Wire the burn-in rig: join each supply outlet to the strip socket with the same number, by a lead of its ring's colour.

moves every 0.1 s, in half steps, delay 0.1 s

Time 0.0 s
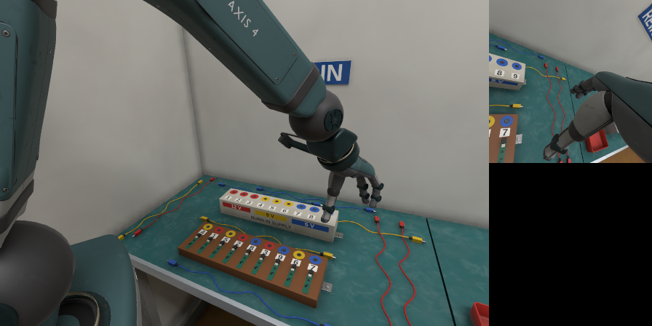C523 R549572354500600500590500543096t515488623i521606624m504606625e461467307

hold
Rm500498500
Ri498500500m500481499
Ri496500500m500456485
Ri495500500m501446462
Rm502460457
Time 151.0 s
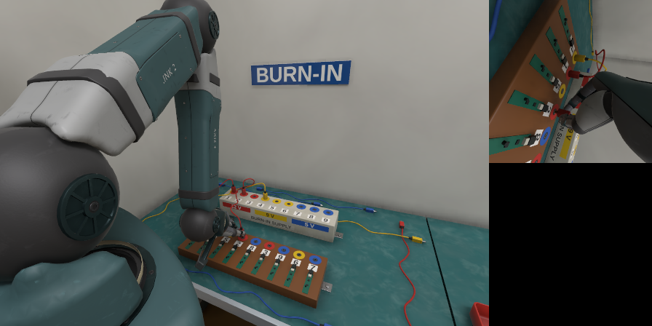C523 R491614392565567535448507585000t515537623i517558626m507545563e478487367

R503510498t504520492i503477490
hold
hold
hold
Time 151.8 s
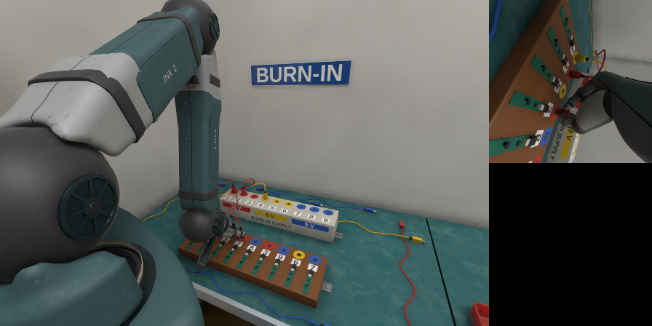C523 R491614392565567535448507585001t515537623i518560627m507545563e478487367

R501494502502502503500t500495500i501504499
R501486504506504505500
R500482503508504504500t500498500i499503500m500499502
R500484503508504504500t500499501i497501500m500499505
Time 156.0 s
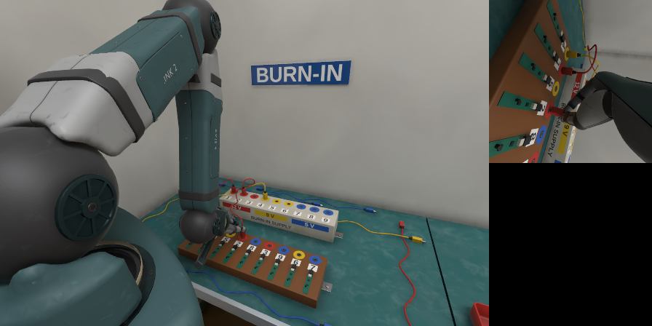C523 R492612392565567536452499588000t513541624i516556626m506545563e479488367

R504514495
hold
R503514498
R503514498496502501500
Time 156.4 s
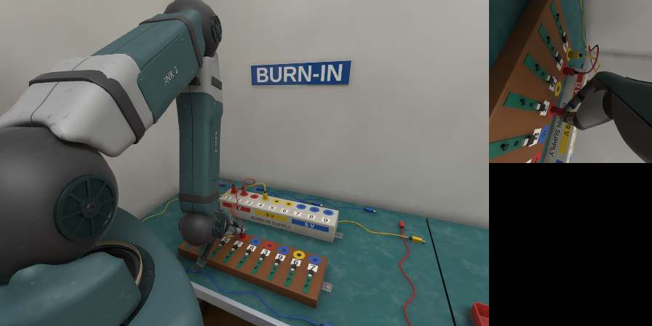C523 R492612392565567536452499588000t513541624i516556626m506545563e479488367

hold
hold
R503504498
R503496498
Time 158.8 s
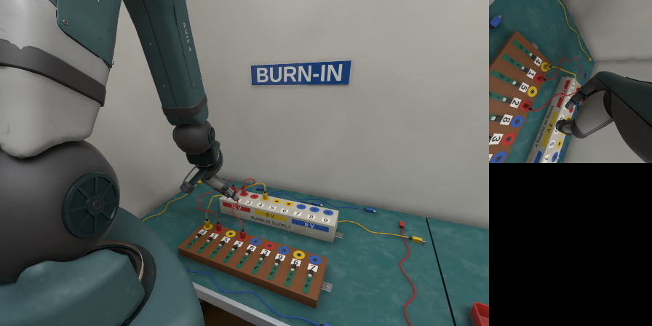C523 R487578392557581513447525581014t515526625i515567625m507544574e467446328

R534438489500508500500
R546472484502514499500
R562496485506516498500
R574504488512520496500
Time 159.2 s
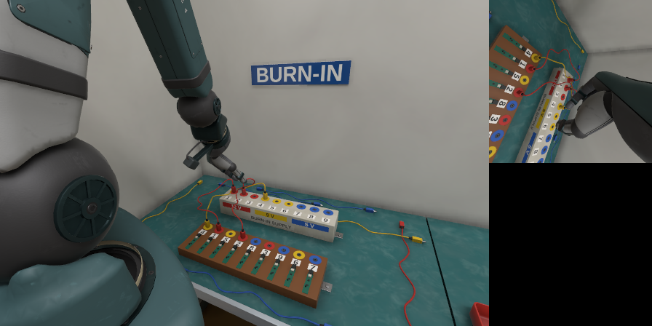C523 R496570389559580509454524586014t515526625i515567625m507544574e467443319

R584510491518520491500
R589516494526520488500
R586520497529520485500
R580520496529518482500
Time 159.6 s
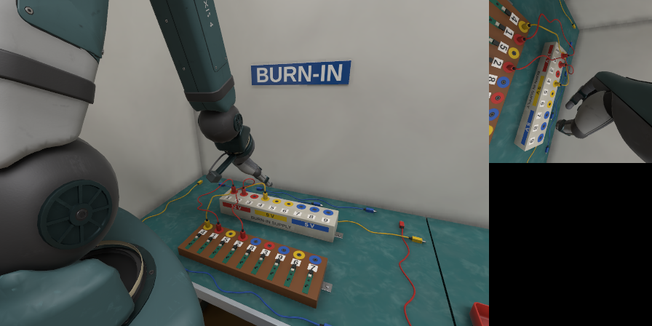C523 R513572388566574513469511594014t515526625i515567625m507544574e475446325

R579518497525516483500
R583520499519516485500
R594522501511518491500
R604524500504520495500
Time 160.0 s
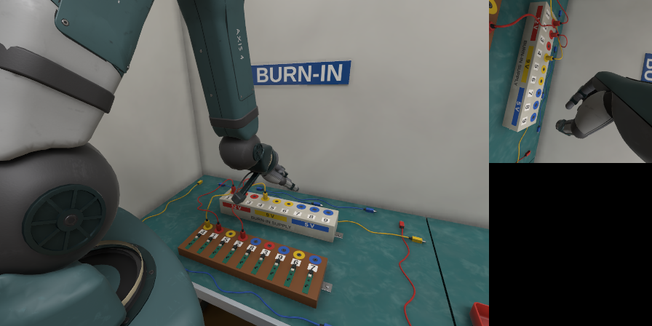C523 R531576388574566514482500598014t515526625i515567625m507544574e486454333

R608522499500518497500
R608522499500518497500
R610522501500518497500
R610524501500516497500
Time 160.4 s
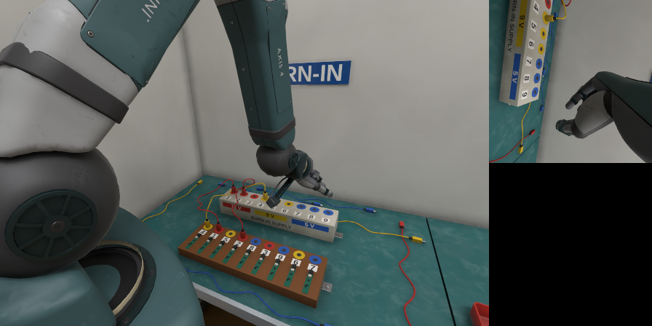C523 R554581388576565504495500600014t515526625i515567625m507544574e498461335

R610524501500514497500
R607522501499514498500
R607522501500514500500
R607522501502512499500
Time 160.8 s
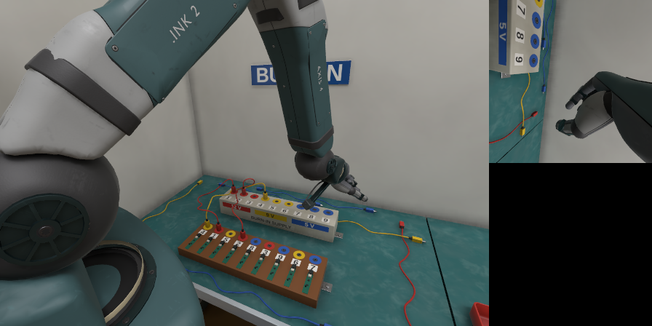C523 R577586388577564496506500600014t515526625i515567625m507544574e508470336

R608524502500512497500
R608524502500510497500
R605524502499510498500
R602530502499508498500
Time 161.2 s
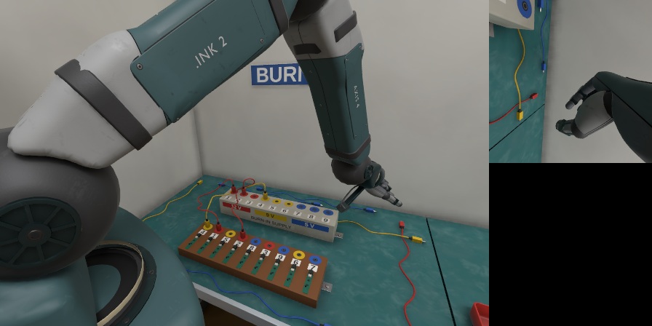C523 R600591388577563489514500599014t515526625i515567625m507544574e518481336

R588550503500508497500
R570574502500506497500
R544592504
R525596503
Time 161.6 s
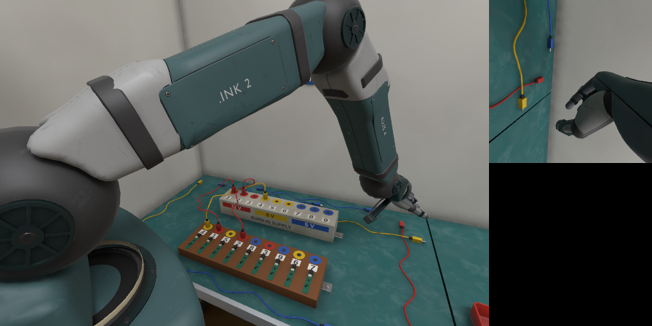C523 R615605388577562486518500598014t515526625i515567625m507544574e527499337

R510582503
R501560502
R497530502
hold
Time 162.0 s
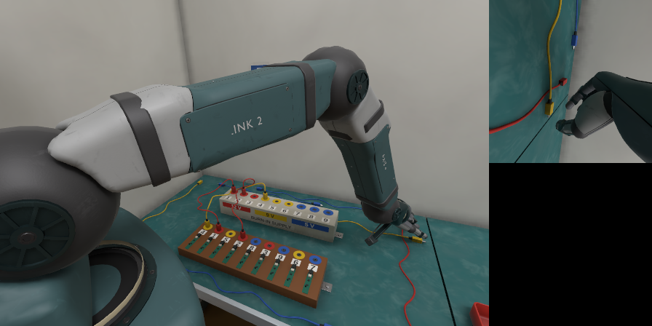C523 R616618388577562485518500598014t515526625i515567625m507544574e529511339

hold
hold
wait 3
R501500502
hold
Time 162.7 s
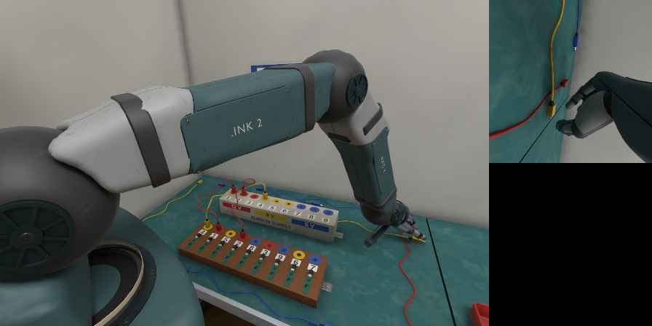C523 R616618389577562486518500598014t515526625i515567625m507544574e529511339

hold
hold
R500514500
R497530500
R497534500
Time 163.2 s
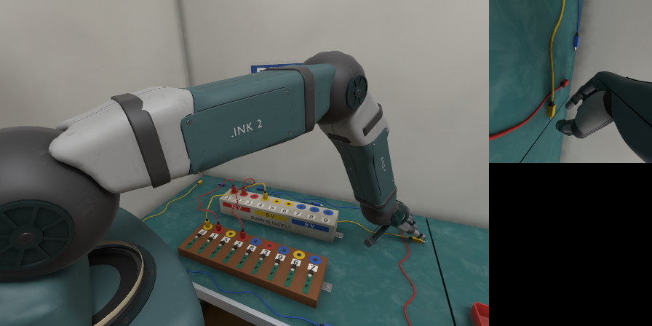C523 R616620389577562486518500598014t515526625i515567625m507544574e529514339

R500528500
R500516500
R500506500
hold
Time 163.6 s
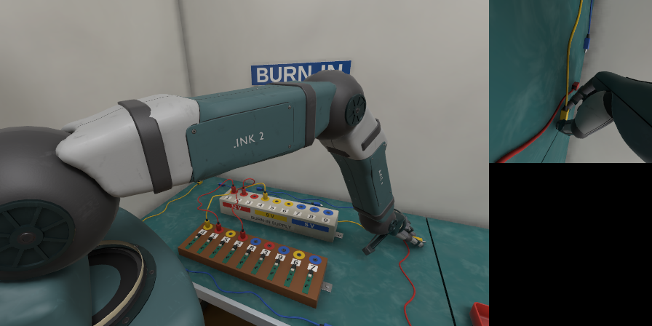C523 R616625389577562486518500598014t515526625i515567625m507544574e530518339

Rt500506500i500495500
R500502500500500500500
Rt500506500i500494500
Rt501505500i501494500
Rt501505500i501493500
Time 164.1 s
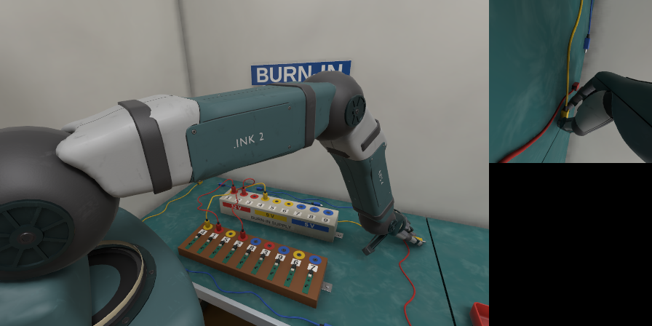C523 R616625389578561486518500598006t515532625i515563626m507544574e530518339

Rt500505500i501492500
Rt500505500i501491499
Rt500503499i501493498
Rt501508497i502489496m500500499
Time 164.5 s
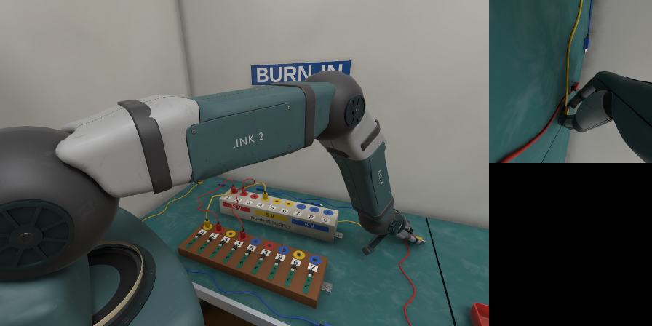C523 R616624389578561486518500598002t515535625i515559627m507544574e530518339

Rt502513495i503485494m500500497
R500498497501502504500t502515495i503485494
R502494499503506510500i503484494m500500497
R503486500506510518500i502485495m500500497
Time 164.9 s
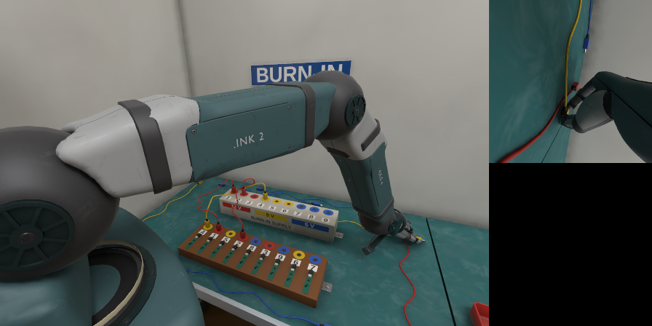C523 R616624389576563485519500598000t515536624i516558626m507544571e530517339

R504478502508514524500t501510497i501489497m500500497
R506474501508516527500t501507498i500493498m500500497
R506474501509518528500m500500497
R506476501509518528500m500500497
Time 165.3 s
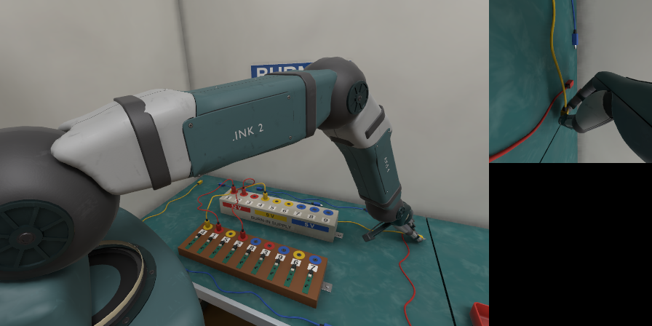C523 R617621389562576482529498596001t515535625i516558626m507544567e529511338

R504476502508518527500t502508498
R504480502507516522500
R503486500505514516500
R502490499503508510500
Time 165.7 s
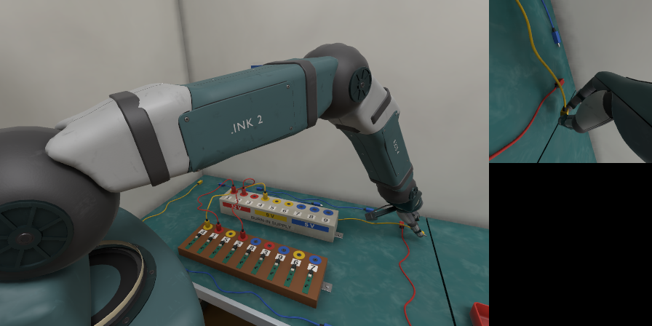C523 R617617389546587480541499591001t515535625i516558626m507544565e529509337

hold
hold
hold
R494478505501500502500t502512496i502490496
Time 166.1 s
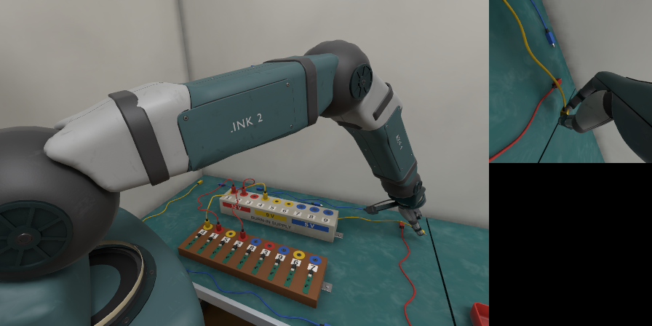C523 R617616389542588480544500590001t515535625i516558626m507544565e529509337

R485452509504502502500i502489496m500501499
R475422514507504502500t502514496i502488496m500501498
R469404516508504504500t502512496i501489496
R466394519508504504500t502513496i502487496
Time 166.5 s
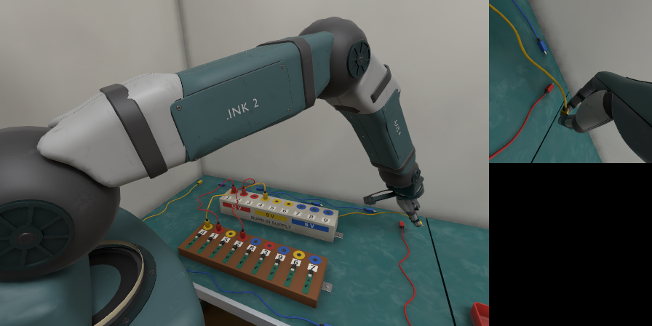C523 R613604391541589482545497589001t515536625i516558626m507545564e525495337

R465392520508504504500t503515495i503485495
R465390520509504505500t503517494i503483494
R465392520509504505500t503519493i503481493
R466392519509504505500t503522491i503479491
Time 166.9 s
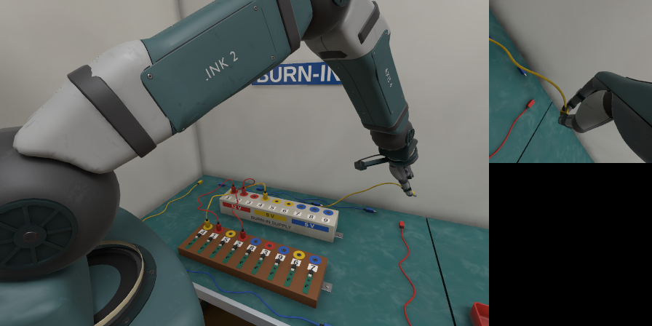C523 R605581395538592487548493587000t515536625i517557626m507545563e517478335

R466394519509504505500t503520493i503481493m500500499
R465394520509504505500t503521492i502479491
R465392520509504505500t504519493i501481492
R466392521509504505500t504512496i495487495
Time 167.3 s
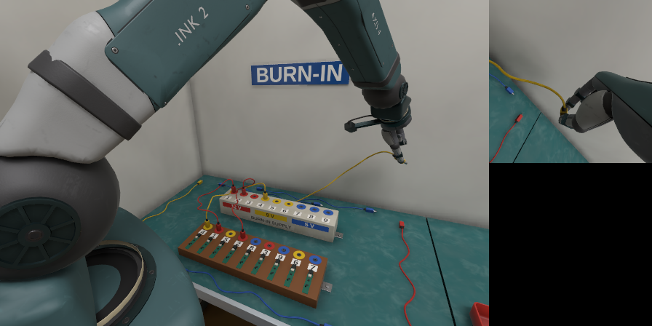C523 R598559400535593492551488585000t513538624i526555626m507545562e507465330

R466394521508504507500t508509497i493489495
R465394520508504507500t509510497i499489496
R463392521509502505500t507512496i501490496
R457396523509502505500t503513496i501490497
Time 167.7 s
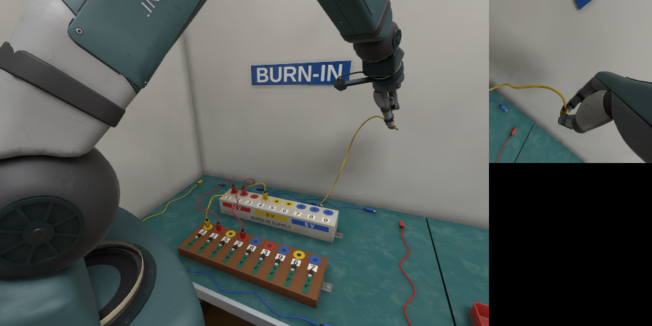C523 R590536404530595497554485583001t517535625i516557626m507545562e498456326

R452400527509502505500
R445406530509500505500
R436414535511500507500
R427424539511498507500t500511497i502488496
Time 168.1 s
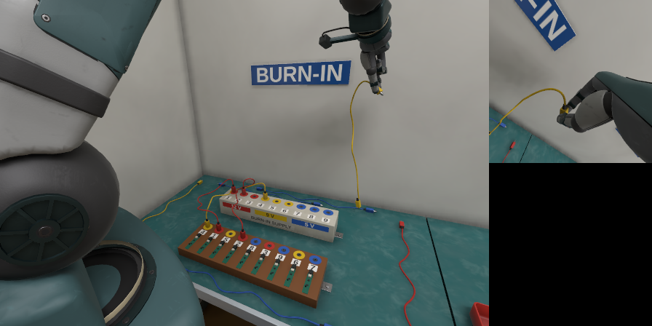C523 R580515410527596504555481581000t518536624i516558626m507545562e489450322

R420432544509496508500
R413444547509494508500
R407456549509494508500
R404470552509492508500t500513496i502487496
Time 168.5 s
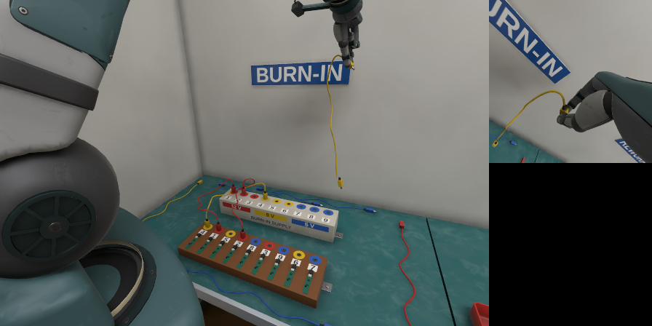C523 R562502419521597511554479582001t518536625i516558626m507545562e481446320

R400480554509492508500
R398490554509490508500
R398496554507490509500t501515494i503485494
R396498555507488509500t501517493i503483493
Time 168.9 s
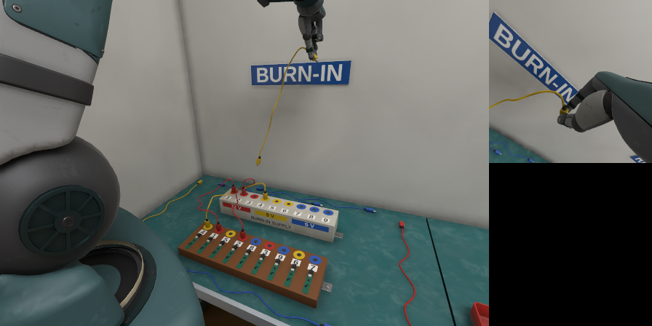C523 R542498430515597519549476584000t517536625i516558626m507545562e475445320

R396500555507488509500t502519492i503481492
R396500555507488509500t502521492i503479492
R395500554507488509500t502523491i504477491
R398500554507488509500i504477490
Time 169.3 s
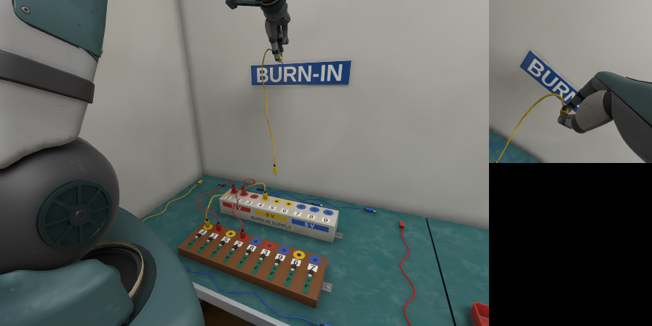C523 R520498442507597524544475586000t516536624i516557626m507545562e471445322

R398500554506488511500t503523491
R395500554506490511500
R395500554506490511500
R395500554506490511500
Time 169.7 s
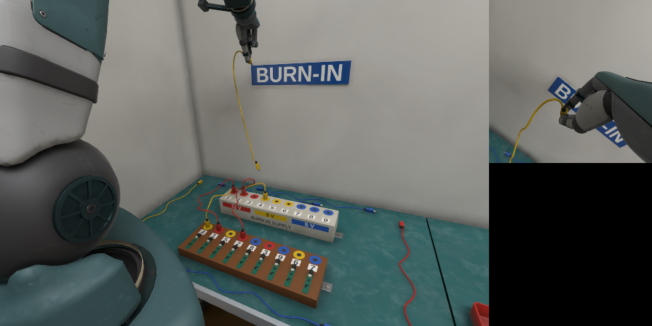C523 R499498453498596529539475589000t514536624i519556626m507545562e468446327

R398502554503490510500
R398510554503490510500t506523491
R401522552504492512500
R410546544505496514500
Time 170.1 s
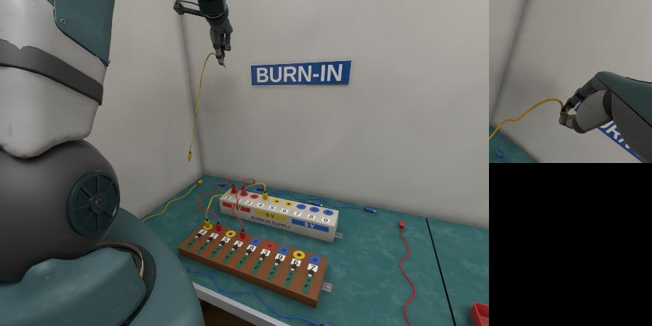C523 R477499464489595530534475591000t514536624i519556626m507545562e464450335

R425570538505498514500t507523491
R444592528505500514500
R462604519504502512500t507520493i500481492
R479608506504506512500t507514496i499487495
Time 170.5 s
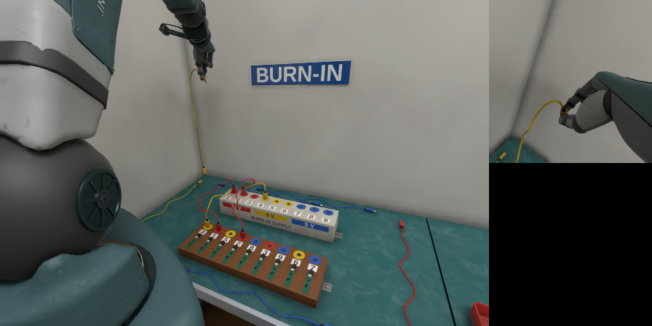C523 R463515472480592533536476590000t515536624i518557626m507545562e461455343

R498608494503510513500t505512496i501490496
R528594474503514513500i501491497
R557576453504518512500t500513496
R575558440504522512500t500512496
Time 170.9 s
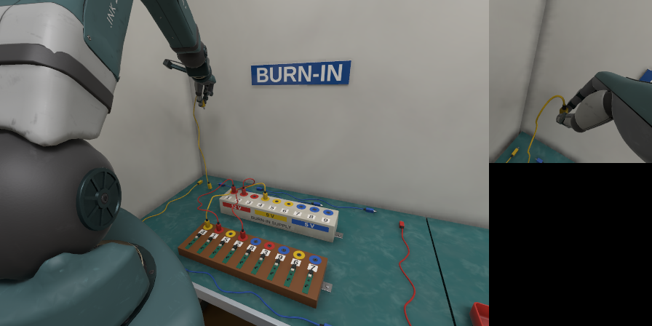C523 R465537469474589537545477586000t519536624i516558626m507545562e463456345

R583552433504524512500t500511496i502488496
R585550434503524510500
R587548435503524510500
R587548435503524510500t499513495i502486495
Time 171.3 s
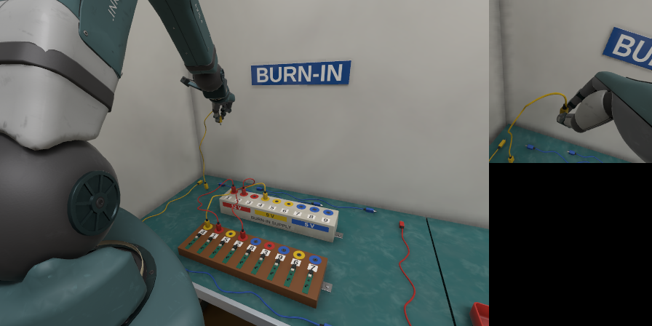C523 R482548456474586544561479576000t519536624i516558626m507545562e469454341

R587548435503524510500t499512496i502487496
R587548435505526509500
R585550434505526509500
R585550434505526509500
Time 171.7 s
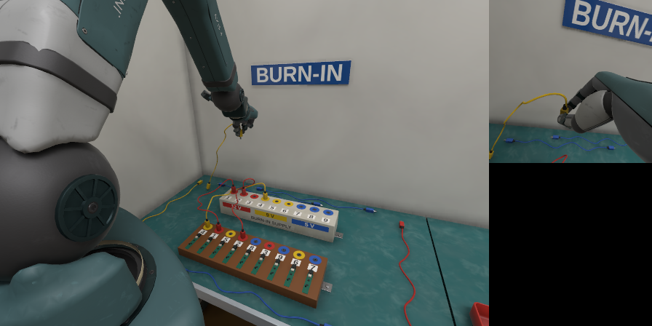C523 R499558443476582552575482563000t517536624i516558626m507545562e475455341

R585550434505526509500t501514495i503485494
R582554436505526509500t500512496i502487495
R576564441506524508500t501511497i502489496
R558582457505518506500
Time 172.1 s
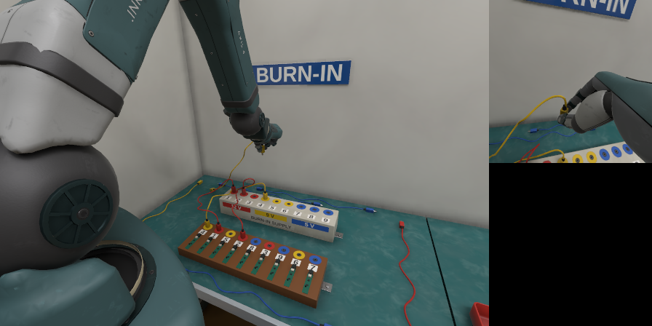C523 R516569430481578559587486547000t517536624i516558626m507545562e484459343

R535598473502512503500
R517604487t501512496
R506600495
R503580498
